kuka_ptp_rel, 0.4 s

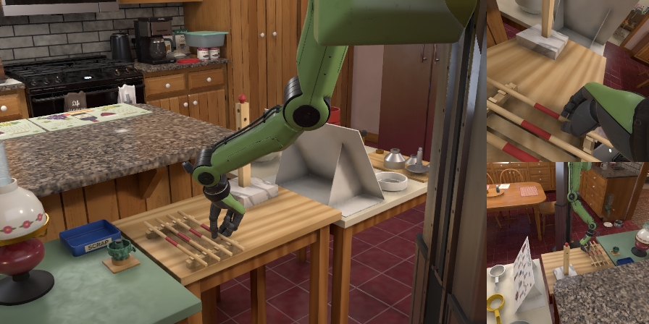R joints 5 24 51 -66 137, 342 -463 27, 31 3 -95, -69 -68 -24, 5, tips 15 37 124, 24 58 125, 7 57 125, -10 39 59. Torso joints 925. Base. Camera 166 660 602, 9 -94 -32, -100 -8 -3

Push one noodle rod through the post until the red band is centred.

PTP_REL {A1 -1.72, A2 0.72, A3 5.23, A4 -4.31, A5 0.35}
GRIP(0.0)
